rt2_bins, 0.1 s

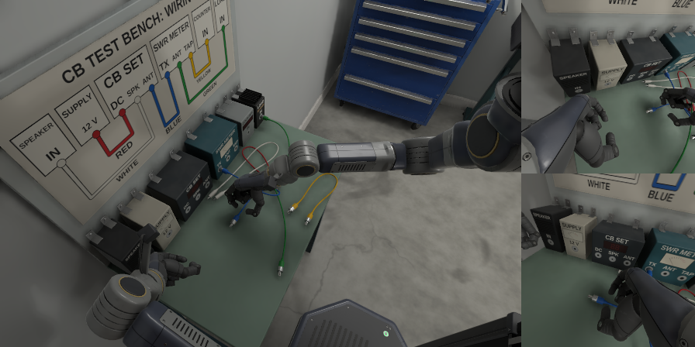R 508 -100 895, 1 46 -89, 100 -4 -1, 13, tips 17 27 107, 17 67 108, 7 43 74, -10 40 66, -22 39 60. L 521 93 951, -42 -58 -70, -88 8 47, 11, tips 17 -28 106, 18 -66 108, 6 -43 74, -10 -40 66, -21 -39 60. Base. Camera 270 230 1602, 29 -53 -80, -88 -47 -1

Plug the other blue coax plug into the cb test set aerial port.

0 127 129 128 128 128 128 220 128 128 128 128 128 128 128 128 128 128 128 128 128 128 128 128 128 128 128 128 128 224 128 128 128 128 128 128 128 128 128 128 128 128 128 128 128 128 128 128
